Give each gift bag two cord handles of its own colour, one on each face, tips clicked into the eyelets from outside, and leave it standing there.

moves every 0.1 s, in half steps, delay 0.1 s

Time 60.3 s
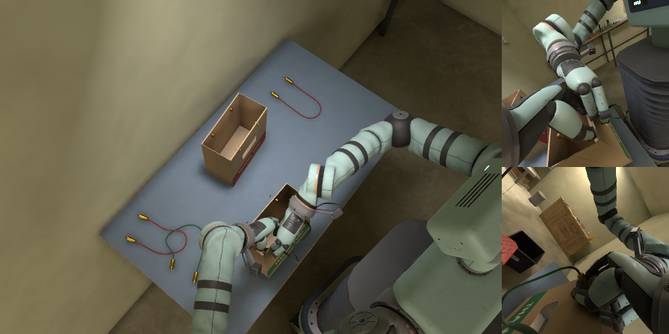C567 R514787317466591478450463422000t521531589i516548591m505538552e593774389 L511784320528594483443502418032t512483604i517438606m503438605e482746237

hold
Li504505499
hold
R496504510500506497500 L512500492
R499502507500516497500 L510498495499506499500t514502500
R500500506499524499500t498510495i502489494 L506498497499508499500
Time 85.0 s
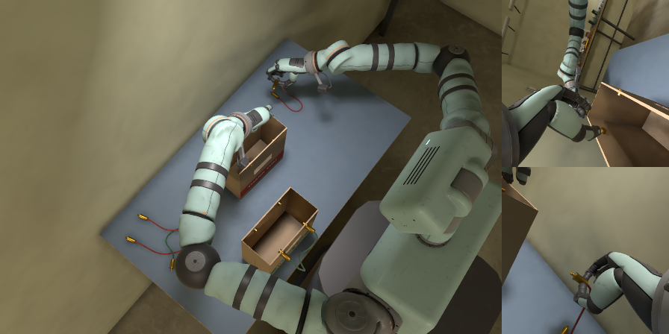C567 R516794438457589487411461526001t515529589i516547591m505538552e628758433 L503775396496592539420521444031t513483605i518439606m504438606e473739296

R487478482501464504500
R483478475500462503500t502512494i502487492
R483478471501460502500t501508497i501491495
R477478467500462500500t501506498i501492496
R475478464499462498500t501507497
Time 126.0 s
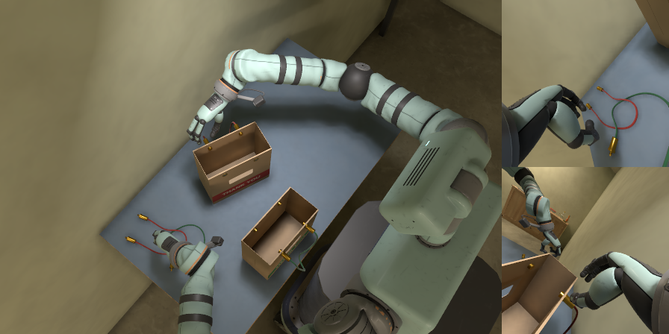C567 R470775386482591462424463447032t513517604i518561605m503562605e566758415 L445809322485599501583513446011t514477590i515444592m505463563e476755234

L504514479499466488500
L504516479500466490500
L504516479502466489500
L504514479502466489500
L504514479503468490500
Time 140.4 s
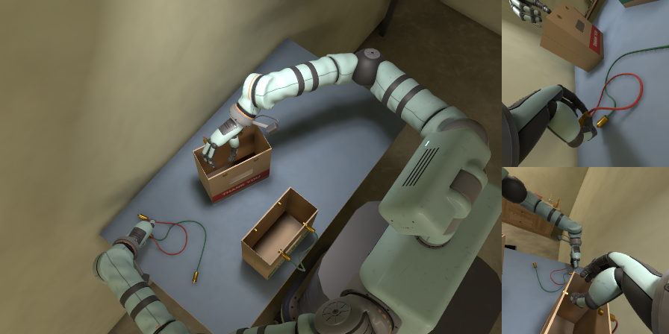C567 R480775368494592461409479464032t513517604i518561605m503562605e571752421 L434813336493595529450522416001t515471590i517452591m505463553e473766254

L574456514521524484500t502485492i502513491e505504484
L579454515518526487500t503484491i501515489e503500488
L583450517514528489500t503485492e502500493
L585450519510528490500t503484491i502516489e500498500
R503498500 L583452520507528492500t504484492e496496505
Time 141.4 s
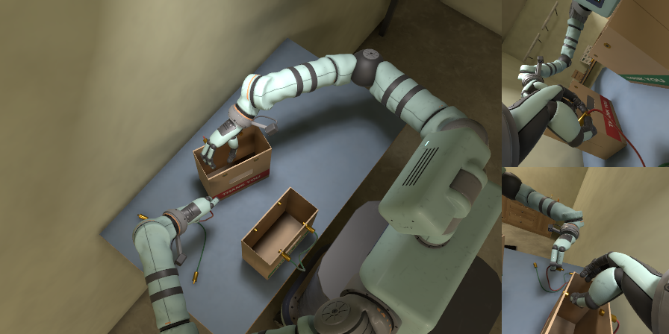C567 R480775368494592461409479464032t513517604i518561605m503562605e571752421 L477791347521590539424540449000t515470589i516452591m505463553e473764253

L573472543497516502500
L550480540498512504500t503485493i503515491
L527488532t502487494i502513492m500499499
L507494522500502500500t502491497i502510495
L498498514t501493498i501508496
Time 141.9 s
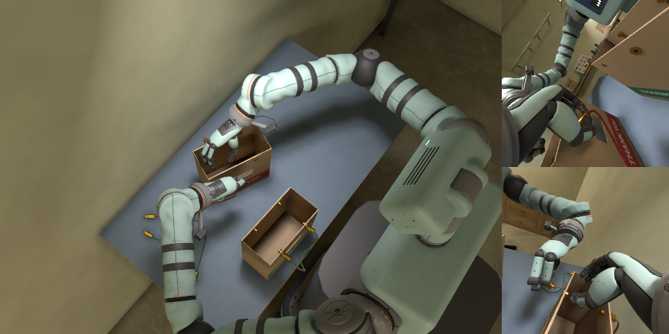C567 R480775369494592461409479464032t513517604i518561605m503562605e571752421 L488787357522591535418537456001t515471590i517452591m505462552e471763263

Li500509495
hold
hold
hold
hold
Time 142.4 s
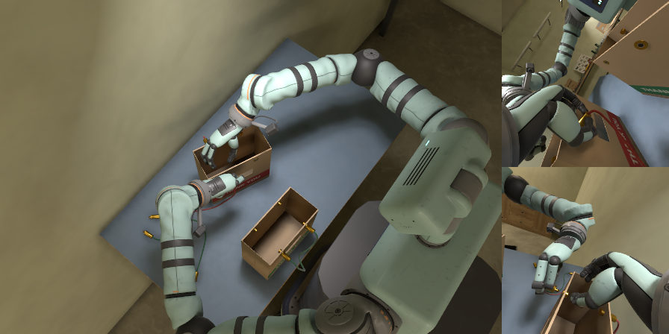C567 R480775368494592461409479464032t513517604i518561605m503562605e571752421 L487787358522591535418537456002t515472591i515452591m505462552e471763264

L499498498
hold
hold
hold
hold
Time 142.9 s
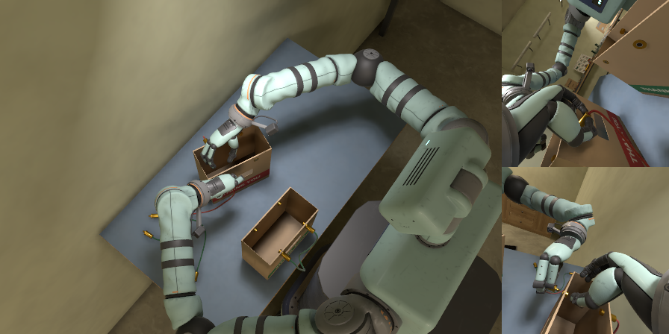C567 R480775369494592461409479464032t513517604i518561605m503562605e571752421 L487787357522591535418537456002t515472591i515452591m505462552e471763263

hold
hold
hold
hold
hold
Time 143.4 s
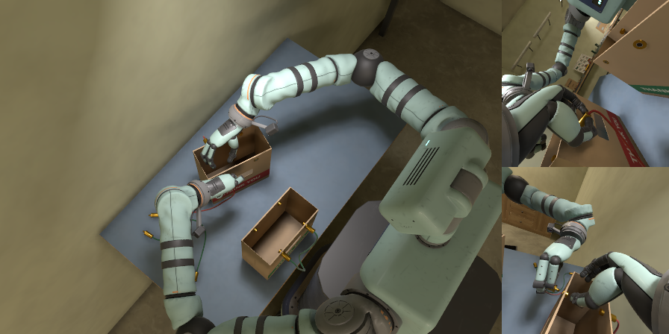C567 R480775369494592461409479464032t513517604i518561605m503562605e571752421 L487787357522591535418537456002t515472591i515452591m505462552e471763263

hold
hold
hold
hold
hold
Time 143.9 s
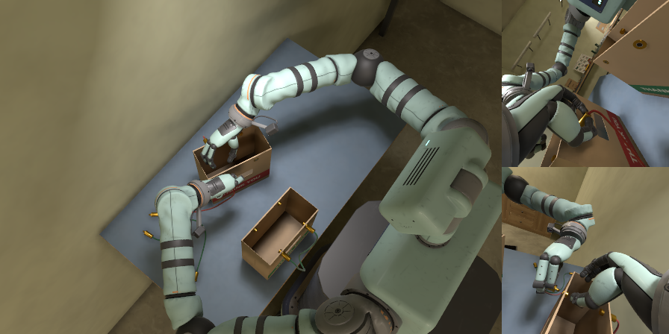C567 R480775369494592461409479464032t513517604i518561605m503562605e571752421 L487787357522591535418537456002t515472591i515452591m505462552e471763263

hold
hold
hold
hold
hold
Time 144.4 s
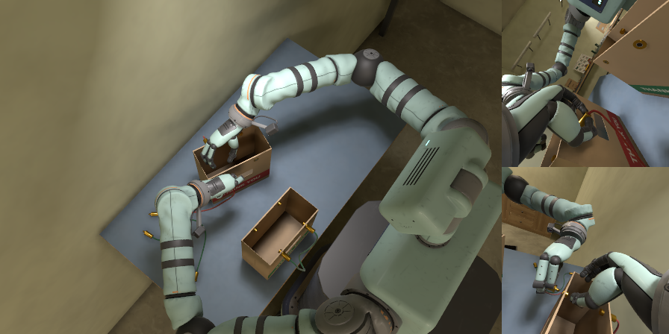C567 R480775368494592461409479464032t513517604i518561605m503562605e571752421 L487787357522591535418537456002t515472591i515452591m505462552e471763263

hold
hold
hold
hold
hold
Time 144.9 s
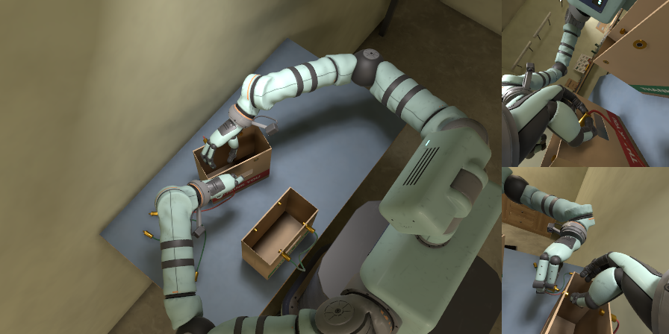C567 R480775369494592461409479464032t513517604i518561605m503562605e571752421 L487787357522591535418537456002t515472591i515452591m505462552e471763263

hold
hold
hold
hold
hold
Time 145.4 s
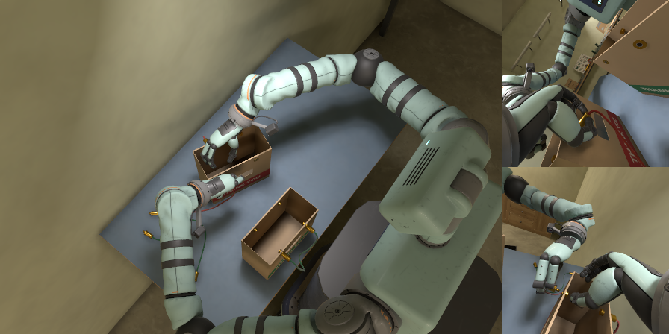C567 R480775369494592461409479464032t513517604i518561605m503562605e571752421 L487787357522591535418537456002t515472591i515452591m505462552e471763263

hold
hold
hold
hold
hold
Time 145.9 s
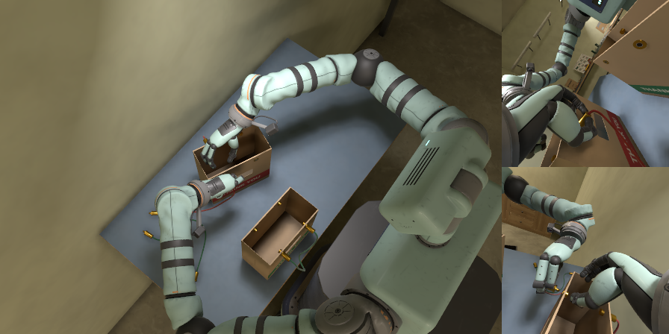C567 R480775369494592461409479464032t513517604i518561605m503562605e571752421 L487787357522591535418537456002t515472591i515452591m505462552e471763263

hold
hold
hold
hold
hold
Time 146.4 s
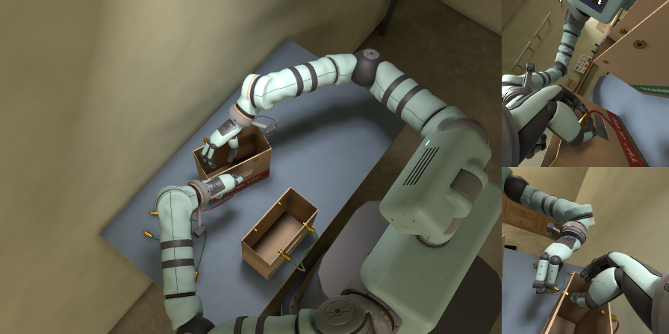C567 R480775368494592461409479464032t513517604i518561605m503562605e571752421 L487787357522591535418537456002t515472591i515452591m505462552e471763263

hold
hold
hold
hold
hold
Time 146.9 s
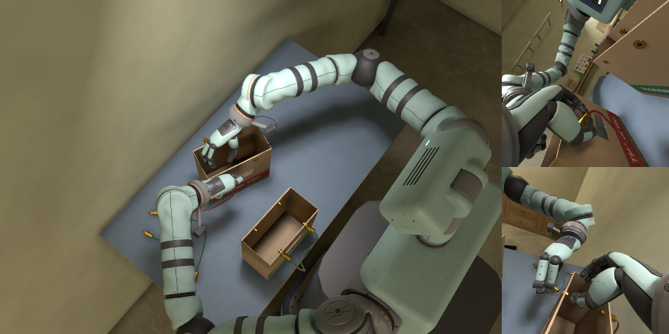C567 R480775369494592461409479464032t513517604i518561605m503562605e571752421 L487787357522591535418537456002t515472591i515452591m505462552e471763263

hold
hold
hold
hold
hold
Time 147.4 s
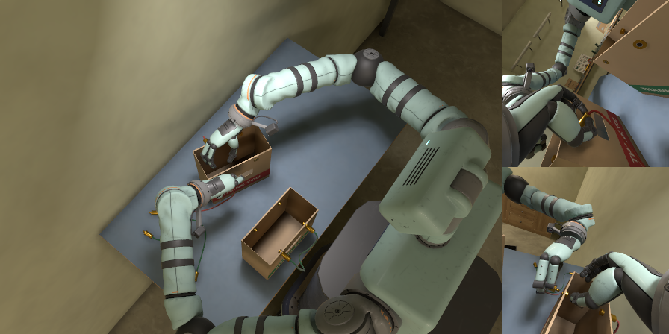C567 R480775369494592461409479464032t513517604i518561605m503562605e571752421 L487787357522591535418537456002t515472591i515452591m505462552e471763263

R503506498 L503496500496500498500
R503516498 L501496502495500496500
R503526498 L500496500492500496500
R503532498 L500496500492500496500
R504528495 L501496502
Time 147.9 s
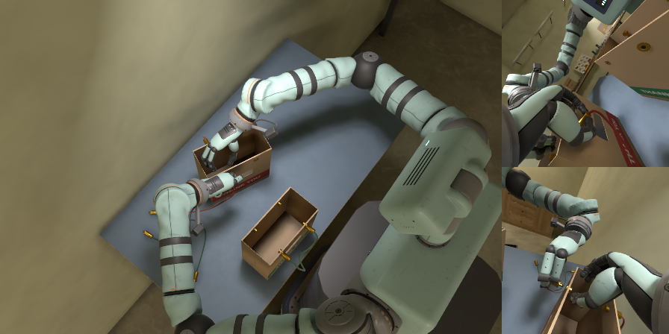C567 R480781368494592461409479464032t513517604i518561605m503562605e572756420 L487787358525592530420538454002t515472591i515452591m505462552e471762265

R505520494 L501496502497500500500
R505512494 L501496502
R506504495 L501496504
R506500495
R505498496 L501498504
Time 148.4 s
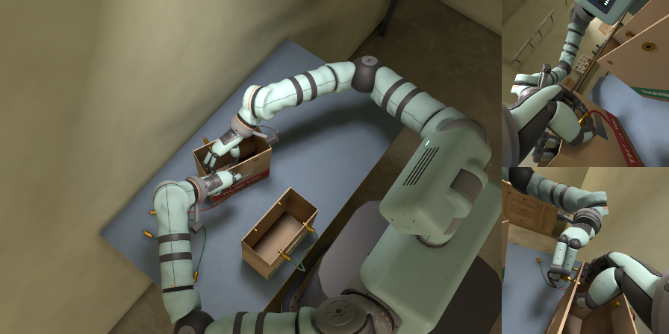C567 R481784367494592461409479464032t513517604i518561605m503562605e572758420 L486787358526592529420537453002t515472591i515452591m505462552e471761267

L499498506
R503496498 L499496506t502490495
R505498496 L499496506500504500500t502491496i502508496
R505498494 L499496506500510500500t501490495i502509494
L498498507500512500500t501488494i502511493
